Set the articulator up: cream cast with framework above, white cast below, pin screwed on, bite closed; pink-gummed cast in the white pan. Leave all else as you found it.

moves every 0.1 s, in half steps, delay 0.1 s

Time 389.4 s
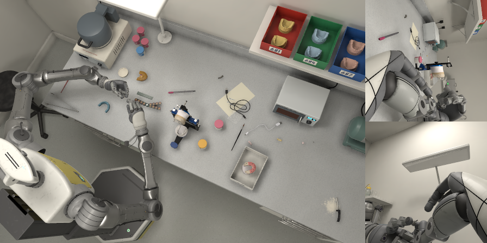C571 R393843386450521584526411538009t517533622i518569624m507547580r489544571e414893258 L385846399546473416416457467000t516462634i518440635m507451568r489453560e255835417

hold
R500498498
R505498493500498498500 L499494496502500500500
R528506469494490491500 L503470493512504500500e505484507
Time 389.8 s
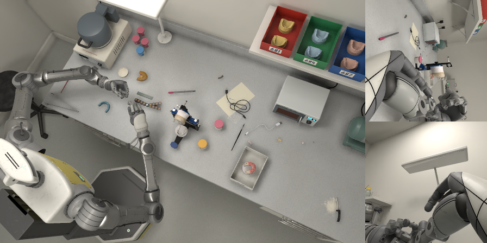C571 R394843384450521584526411538009t517533622i518569624m507547580r489544571e414892256 L385846399546473416416457467000t516462634i518440635m507451568r489453560e255835417

R550512445487482484500 L507444491525508502500e508468513
R564514433484478478500 L512436488533510503500e515454518
R566514433484476476500 L514442486536510500500e519446519
R563514435484476476500 L512446488536510500500
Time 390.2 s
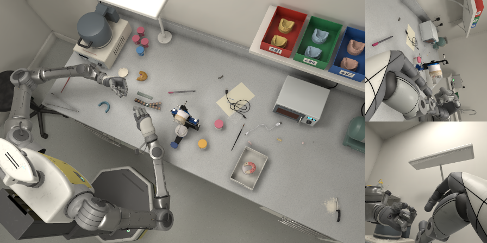C571 R402845375445533577512412546009t517533622i518569624m507547580r489544571e431882246 L386838397542486411414462465000t516462634i518440635m507451568r489453560e256829419

R561514436482476478500e569422453 L512446488536510500500
R561516436482476478500e559424460 L512448486537510502500
R561516436482474477500e553424465 L511448482537512502500
R561516436484474476500 L512446484538512500500
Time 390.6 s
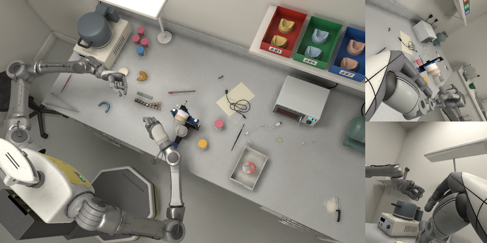C571 R415850361440551561489418557009t517533622i518569624m507547580r489544571e445866234 L389828395535511407412471463000t516462634i518440635m507451568r489453560e260814423

R561516436484476476500 L514448484538510500500
R561514436482476477500 L514448484536510500500
R559516436482476477500 L513448482536510500500
R559516436482476477500 L515450479537510502500
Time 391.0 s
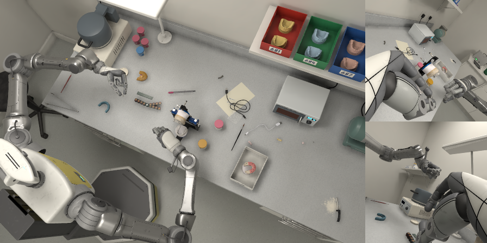C571 R428854347440567544466429562009t517533622i518569624m507547580r489544571e454850228 L392819392528537411409481463000t516462634i518440635m507451568r489453560e265801425

R559518436482474477500 L517452477537512502500
R559516438482474477500 L518454473536512500500
R557518438482476477500 L520458473538510500500t502489497i501508497
R555518439482476477500 L521464468538510500500
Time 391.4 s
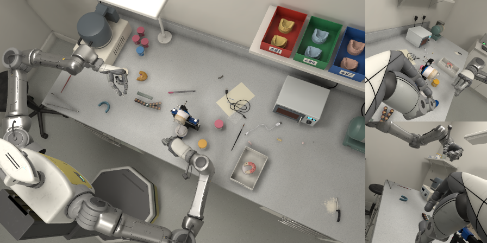C571 R441858332447581525444445562009t517533622i518569624m507547580r489544571e460837226 L396810388520560422406489467000t516462634i518440635m507451568r489453560e273790425

R555518437482476477500 L525468464536512500500e552452494
R557518436482476477500 L529474463536510500500e555452491
R557518436482474477500 L530482461536510500500e559456489
R555518439482474477500 L528490459536510500500
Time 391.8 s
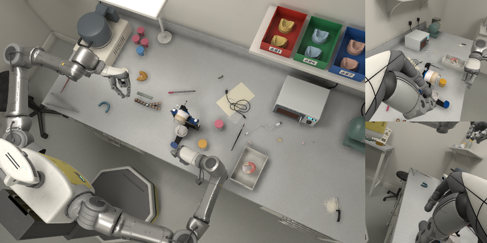C571 R454863318458591506427462557009t517533622i518569624m507547580r489544571e462827226 L401804382514579440404497473000t517461634i518439636m507451568r489453560e283779423

R553518439482476477500 L528494459536510500500
R553520437482476477500 L528498459536510500500
R553520437482474475500 L528504459539512502500
R555520437482474475500 L528512459539512502500
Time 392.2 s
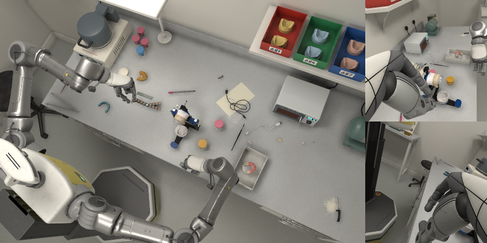C571 R467867304474596489413482546009t517533622i518569624m507547580r489544571e464820227 L408803374510592463402503480000t517461634i518439636m507451568r489453560e295771420

R549518442484476478500 L525518464536510500500
R531512463490486485500 L519528469536510500500
R508504489495494493500 L512534476535510501500
L504522485522508499500
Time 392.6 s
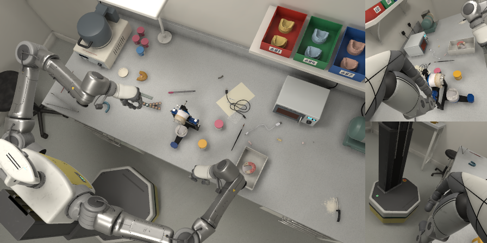C571 R478871292490597477406499534009t517533622i518569624m507547580r489544571e465816228 L414808367506599489401505489000t517461634i518439636m507451568r489453560e308766416

hold
L494500501500500500500
hold
hold
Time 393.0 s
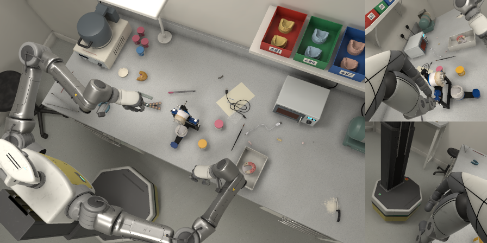C571 R478871292491597476406500533009t517533622i518569624m507547580r489544571e465816228 L415811366506600499400506493000t517461634i518439636m507451568r489453560e311766415

R498498498
hold
R496498501 L494498501
R496498503 L492498503
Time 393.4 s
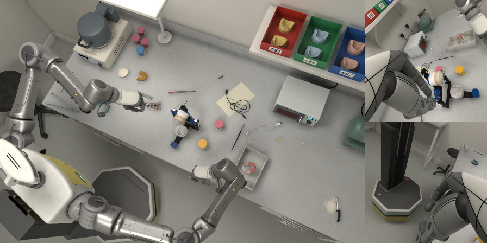C571 R478871292491597476406500533009t517533622i518569624m507547580r489544571e465816228 L415811366506600498400506493000t517461634i518439636m507451568r489453560e311766415

hold
hold
hold
hold
B500498501
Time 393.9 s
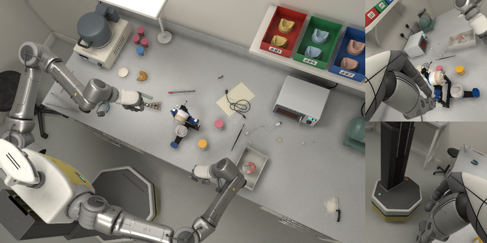C571 R478871293491597476406500533009t517533622i518569624m507547580r489544571e465816228 L415811367506600498400506493000t517461634i518439636m507451568r489453560e310766415

B501494501
B502488502
B503483503
R500500498 B504478504
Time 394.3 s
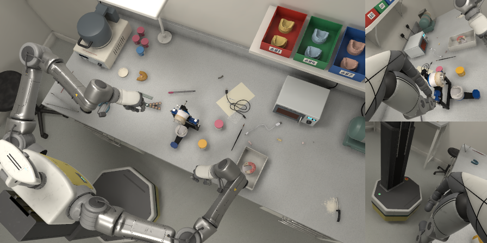C571 R481871292492597476405500532009t517533622i518569624m507547580r489544571e468816228 L417811366506600498400506493000t517461634i518439636m507451568r489453560e312766414

Lt501491497i501510496 B504473504
B505468505
B506464506
B507459507
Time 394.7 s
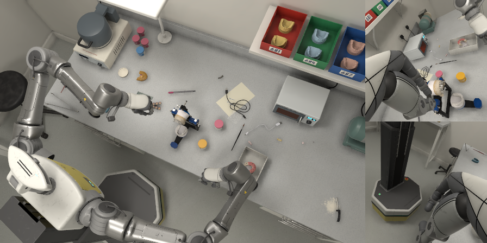C571 R491871288492597475405500531009t517533622i518569624m507547580r489544571e478816224 L427811361506600498401506491000t517462634i517440635m507451568r489453560e321766408

B507455508
B508452509
B509449509
B510445509
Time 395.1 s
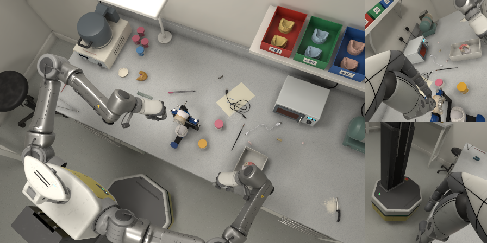C571 R508871283492597475404500529009t517533622i518569624m507547580r489544571e496816219 L442811354506600498401506489000t517462634i517440635m507451568r489453560e334766399

B510442510
B510439510
B510437511
B511436511
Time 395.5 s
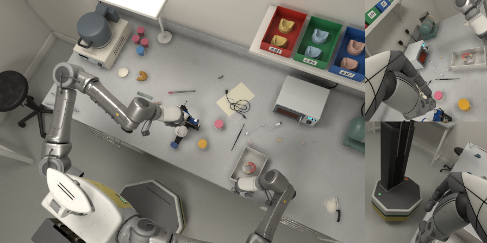C571 R531871277493597475403500526009t517533622i518569624m507547580r489544571e519816213 L462811346506600499401506486000t517462634i517440635m507451568r489453560e352766388

B511435511
B512433511
B512432512
B512432512
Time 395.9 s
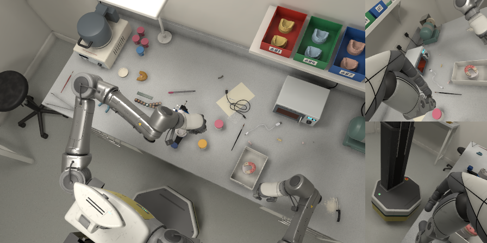C571 R555871270494597475403500523009t517533622i518569624m507547580r489544571e546816206 L484811337506600499402506483000t517462634i517440635m507451568r489453560e373766376

B511433512
B511433511
B511434511
B511435511
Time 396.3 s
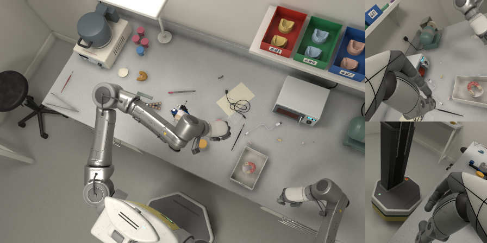C571 R581871265495597475402500519009t517533622i518569624m507547580r489544571e574816200 L508811329506600499402506479000t517462634i517440635m507451568r489453560e395766364

B511437511
Lt501490497 B511439511
Lt501490497 B510442510
Lt501490497 B509445509
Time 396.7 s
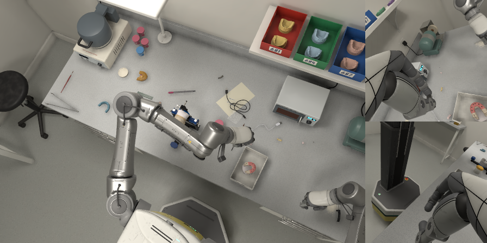C571 R606871261496597475401500516009t517533622i518569624m507547580r489544571e601816196 L530811323506600499403506476000t517462634i517440635m507451568r489453560e417766354

Lt500490497 B509448509
Lt500490497 B508451509
Lt500490497 B507454508
Lt500490497 B507459507
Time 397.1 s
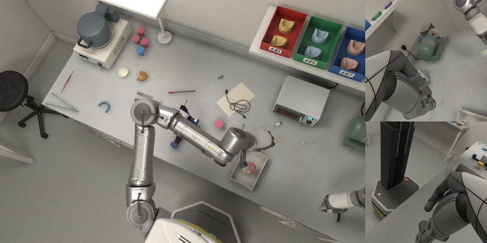C571 R625871258496597474401500513009t517533622i518569624m507547580r489544571e623816193 L548811318506600499404506473000t517462634i517440635m507451568r489453560e434766346

Lt500490497 B507464506
Lt500490497 B505468505
Lt500490497 B504472505
Lt500490497 B504477504
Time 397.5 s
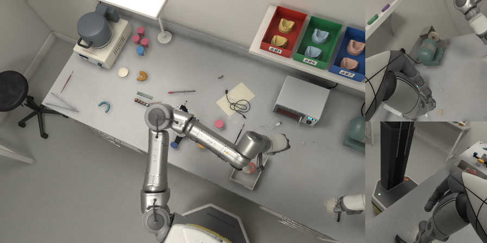C571 R639871256497597474401500512009t517533622i518569624m507547580r489544571e638816191 L561811315506600500404506472000t517462634i517440635m507451568r489453560e447766340

Lt500490497 B503482503
Lt500490497 B502487502
Lt500490497 B501493501
Lt500490497
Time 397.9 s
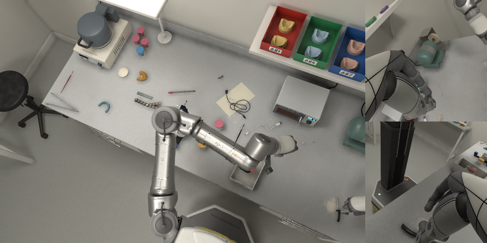C571 R645871255497597474401500511009t517533622i518569624m507547580r489544571e647816190 L567811313506600500404506471000t517462634i517440635m507451568r489453560e454766337

Lt500490497
Lt500490497
Lt500490497
Lt500490497
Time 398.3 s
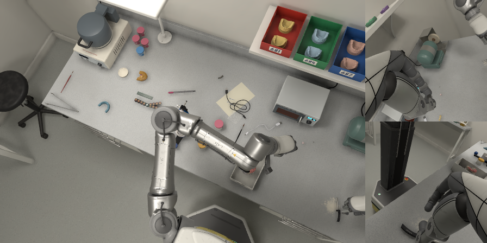C571 R645871255497597474401500511009t517533622i518569624m507547580r489544571e647816190 L566811313507600500404506471000t517462634i517440635m507451568r489453560e454766337

Lt500490497
Lt500490497
Lt500490497
Lt500490497
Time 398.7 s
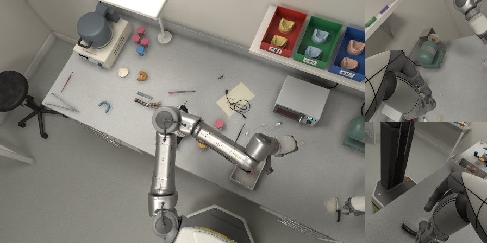C571 R645871255497597474401500511009t517533622i518569624m507547580r489544571e647816190 L567811313506600500404506471000t517462634i517440635m507451568r489453560e455766337

Lt500490497
Lt500490497i502509497
R494490513502502498500 Lt500490497
R492480536503504495500 Lt500490497
R487492557507504491500 Lt500490497i501509497
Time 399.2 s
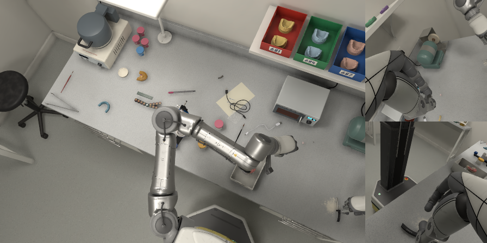C571 R645871256497597475401500511009t517533622i518569624m507547580r489544571e647816190 L567811313506600500404506471000t517462634i518440635m507451568r489453560e455766337

R485520569508506489500 Lt500490497
R486546565509506491500 Lt500490497
R488560553509506491500 Lt499490497
R491546532 Lt499490497
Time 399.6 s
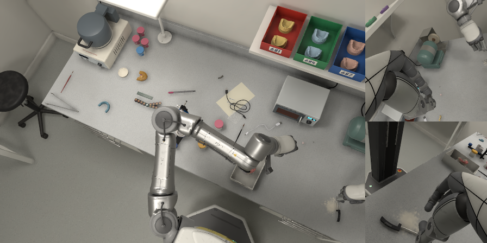C571 R643875270503598479401506515009t517533622i518569624m507547580r489544571e647820199 L567811313506600500404506471000t517462634i518439635m507452568r489453560e455766337

R493520509 Lt499490497
Lt499490497
Lt499491497
R498498498 Lt499491497
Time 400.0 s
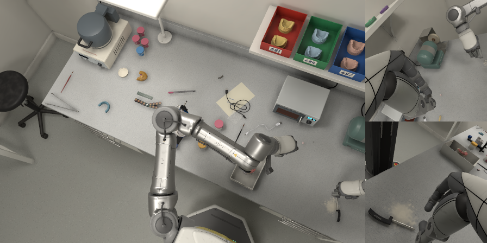C571 R642881274505598481402508517009t517533622i518569624m507547580r489544571e646823201 L567811313506600500404506471000t517461634i518439635m507452568r489453560e455766337

R501516478498498502500 Lt499491497
R502538449495496507500 Lt499490497
R502550435493494509500 Lt499490497
R500550437493494509500 Lt499491497
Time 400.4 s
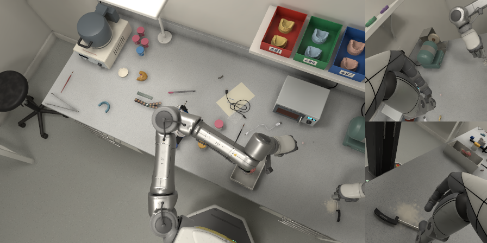C571 R643885269503598480401506516009t517533622i518569624m507547580r489544571e646824198 L567811313506600500404506471000t517461634i518439635m507452568r489453560e455766337

R500544449493494507500 Lt499491497
R499536466495496505500 Lt499491497
R497530482496498503500 Lt499491497
R497524492 Lt499490497
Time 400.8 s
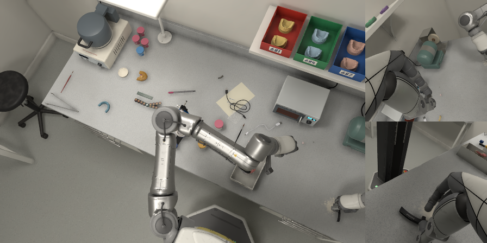C571 R643895258498597476401501512009t517533622i518569624m507547580r489544571e645828194 L567811313506600500404506471000t517461634i518439635m507452568r489453560e454766337

R497518496 Lt499490497
R498514498500500500500 Lt499491497
R498508498 Lt499491497
Lt499491497
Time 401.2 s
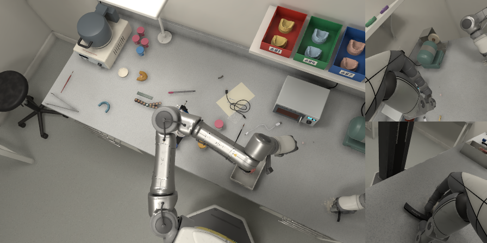C571 R643900257498597475401501511009t517533622i518569624m507547580r489544571e645830194 L567811313506600500404506471000t517461634i518439635m507452568r489453560e455766337

Rt500501500i500499500 Lt499491497
R498498500t501504500i501495500 Lt499491497
Rt501505500 Lt499491497
Rt501505500i501495500 Lt499491497
Rt501505500i500495500 Lt499491497
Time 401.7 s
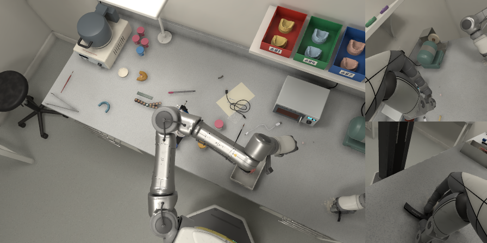C571 R643900257498597475401500511005t517536622i519566624m507547580r489544571e644830194 L567811313506600500404506471000t517461634i518439635m507452568r489453560e455766337

Rt501505500i500495500 Lt499491497
Rt501505500i500495500 Lt499491497
Rt500501499i500498499 Lt499491497
Rt500504498i501496497m500500499r500500499 Lt499491497
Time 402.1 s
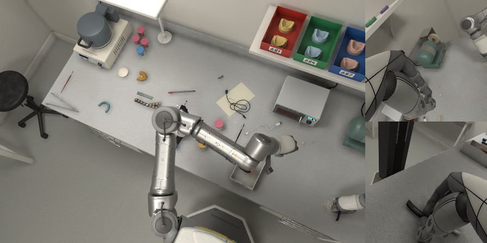C571 R643900257498597475401501511000t518540623i519562625m507547580r489544571e644830194 L567811313506600500404506471000t517461634i518439635m507452568r489453560e455766337

Rt500506497i501493496m500500496r500500497 Lt499491497
Rt500508497i501493496 Lt499491497
Rt500507498i501493497m500500496r500500497 Lt499491497
Rt500507498m500500497r500500497 Lt499491497
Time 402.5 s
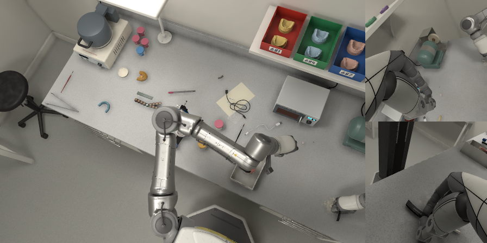C571 R643900257498597475401501511000t518540622i519560623m507547577r489544569e644830194 L567811313506600500404506471000t517461634i518439635m507452568r489453560e455766337

Rt500507498m500500497r500500497 Lt499491497
Rt500507497m500500497r500500497 Lt499491497
Rt500508497m500500497r500501497 Lt499491497
R498492498t501513495i502488494m500500497r500501497 Lt499491497
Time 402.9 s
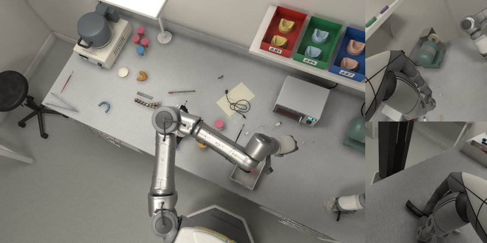C571 R643900257498597475401501511000t518541622i519560623m507547573r489544565e644830194 L567811313506600500404506471000t517461634i518439635m507452568r489453560e455766337

R498486498t502518492i504483490m500501497 Lt499491497
R498480498t502518492r500501498 Lt499491497
R496476499t502518492i504483490m500501498r500501498 Lt499491497
R498468498t502518492 Lt498491497
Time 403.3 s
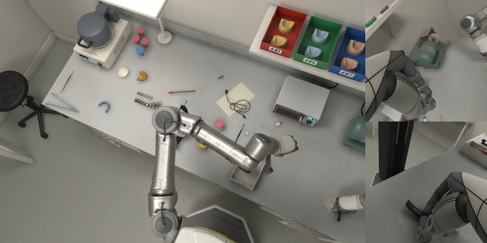C571 R643898257498597475401501511000t518541622i519560623m507548569r489545562e645829194 L567811313506600500404506471000t517461633i518439635m507452568r489453560e455766337

R498460498t502518492m500501499r500501499 Lt498491497
R498468498t502518492 Lt498491497
Rt502518492 Lt498491497
Rt502518492 Lt498491497
